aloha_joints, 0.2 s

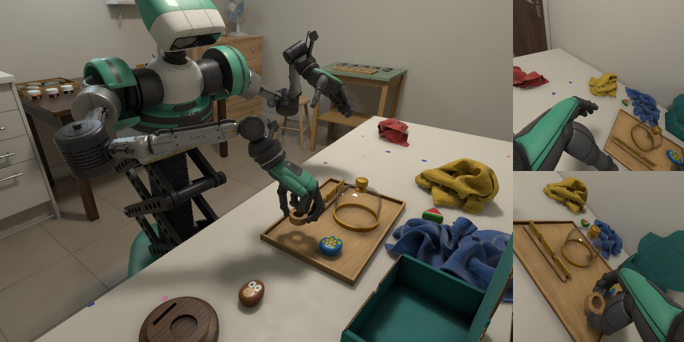R joints 99 36 -78 91 63 -64 31, 656 -62 56, 2 -1 -100, 90 44 1, 34, tips 15 22 124, 24 70 125, 6 71 125, -10 41 59, -22 41 53. L joints 39 57 7 139 51 -95 109, 522 256 206, 52 -57 -64, -62 -76 18, 96, tips 15 12 123, 21 -106 124, 4 -106 125, -13 -107 122, -28 -104 102. Torso joints 112. Base. Camera 1000 -544 469, -62 63 -46, 71 70 0
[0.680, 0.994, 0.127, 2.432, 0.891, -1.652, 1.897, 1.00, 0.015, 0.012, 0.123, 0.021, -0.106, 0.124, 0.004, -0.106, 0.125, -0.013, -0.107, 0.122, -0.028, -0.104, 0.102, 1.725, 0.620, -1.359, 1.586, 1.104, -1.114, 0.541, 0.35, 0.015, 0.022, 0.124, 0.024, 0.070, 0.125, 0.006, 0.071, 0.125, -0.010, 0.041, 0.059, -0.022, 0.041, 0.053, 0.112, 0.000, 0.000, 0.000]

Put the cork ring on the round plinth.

[0.681, 0.994, 0.127, 2.433, 0.891, -1.653, 1.898, 1.00, 0.015, 0.012, 0.123, 0.021, -0.106, 0.124, 0.004, -0.106, 0.125, -0.013, -0.107, 0.122, -0.028, -0.104, 0.102, 1.738, 0.651, -1.344, 1.600, 1.112, -1.140, 0.552, 0.20, 0.015, 0.028, 0.123, 0.023, 0.067, 0.125, 0.006, 0.067, 0.124, -0.011, 0.042, 0.058, -0.021, 0.041, 0.053, 0.112, 0.000, 0.000, 0.000]
